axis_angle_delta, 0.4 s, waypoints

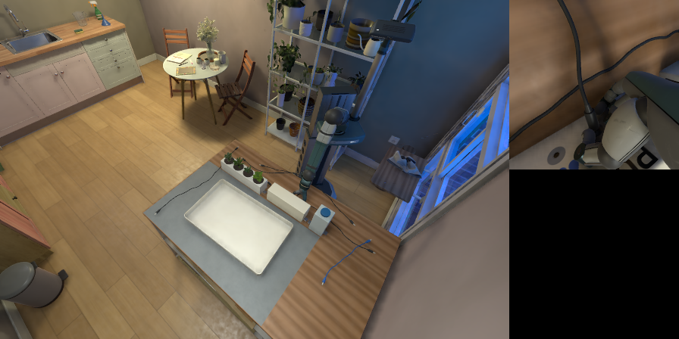R 488 -356 850, 4 -74 -67, 48 60 -64, 15, tips 17 25 107, 17 67 108, 7 44 71. Base. Camera 1270 -690 2159, -63 6 -77, 8 100 2

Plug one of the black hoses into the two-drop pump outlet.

position: -0.5 0.4 0.1; rotation: -0.05 -0.72 -0.69 1.3; gripper: 1.3; thumb: 0.0 0.1 0.0; index: 0.0 0.0 0.0; middle: 0.0 0.0 0.2
base: 0.0 0.0 0.0
